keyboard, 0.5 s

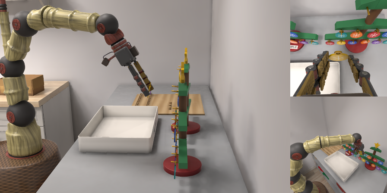R -6 299 1215, 48 87 -4, -8 0 -100, 47. Base. Camera 1410, -1 26 97, 100 3 0

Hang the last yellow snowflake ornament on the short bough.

> d17 r10 s106 j1 x4
